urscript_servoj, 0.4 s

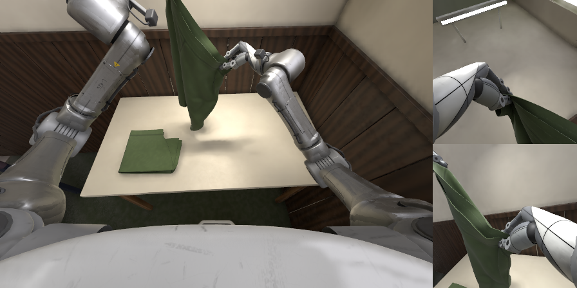R joints 36 24 -24 118 33 -58 66, 679 -18 440, 17 81 -56, 95 1 30, 0, tips 17 42 135, 26 54 136, 6 53 136, -11 52 131. L joints 49 41 -26 122 -1 -53 55, 708 141 665, 87 -28 -41, -39 12 -91, 0, tips 17 -41 135, 25 -53 135, 9 -55 137, -11 -52 132. Torso joints 857. Base. Camera 127 1 762, 54 0 -84, 1 -100 0
servoj([0.6203, 0.4184, -0.4173, 2.0540, 0.5784, -1.0074, 1.1453]) # right
rq_move(255) # right
set_thumb([0.017, 0.042, 0.135]) # right
set_index([0.026, 0.054, 0.136]) # right
set_middle([0.006, 0.053, 0.136]) # right
set_ring([-0.011, 0.052, 0.131]) # right
servoj([0.8509, 0.7108, -0.4587, 2.1261, -0.0219, -0.9291, 0.9518]) # left
rq_move(255) # left
set_thumb([0.017, -0.041, 0.135]) # left
set_index([0.025, -0.053, 0.135]) # left
set_middle([0.009, -0.055, 0.137]) # left
set_ring([-0.011, -0.052, 0.132]) # left
set_torso([0.857])
set_base([0.000, 0.000, 0.0000])

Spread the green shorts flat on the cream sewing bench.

servoj([0.6109, 0.5333, -0.3808, 2.1429, 0.4784, -1.0451, 1.0844]) # right
set_thumb([0.023, 0.083, 0.114]) # right
set_index([0.019, 0.030, 0.123]) # right
set_middle([0.006, 0.041, 0.129]) # right
servoj([0.8651, 0.6593, -0.5025, 2.1452, -0.0758, -1.0360, 0.9549]) # left
set_thumb([0.022, -0.081, 0.115]) # left
set_index([0.019, -0.031, 0.124]) # left
set_middle([0.005, -0.040, 0.129]) # left
set_base([0.000, 0.000, 0.0004])
